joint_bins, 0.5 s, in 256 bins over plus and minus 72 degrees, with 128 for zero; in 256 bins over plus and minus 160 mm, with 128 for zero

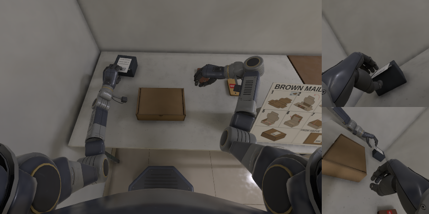R joints 18 36 2 65 56 -97 -81, 552 -188 125, 11 32 -94, 31 89 34, 5, tips 15 36 125, 21 56 125, 4 56 125, -13 58 122, -28 60 109. L joints 17 17 -6 57 134 -27 -134, 666 240 79, 82 -12 -56, -56 8 -83, 32, tips 15 -23 125, 21 -70 126, 4 -70 125, -12 -71 122, -28 -72 109. Torso joints 617. Base. Head 0 60. Camera 100 0 681, 50 0 -87, 1 -100 0

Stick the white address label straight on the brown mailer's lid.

128 128 128 128 128 128 128 13 128 128 128 128 128 128 128 128 128 128 128 128 128 128 128 124 134 131 120 132 128 123 83 128 128 128 128 128 128 128 128 128 128 128 128 128 128 128 128 128 128 128 128 128
